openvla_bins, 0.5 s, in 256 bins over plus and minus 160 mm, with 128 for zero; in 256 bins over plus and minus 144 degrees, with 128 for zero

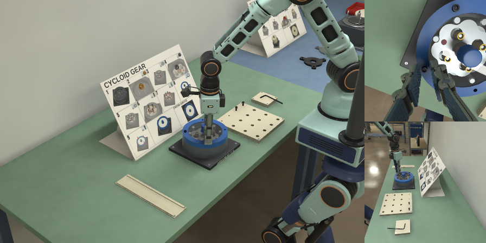R 89 53 1707, 0 84 55, -2 -55 83, 19. Base. Camera 1064, 0 -84 -55

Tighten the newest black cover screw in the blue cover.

128 128 128 128 83 98 35 128 128 128
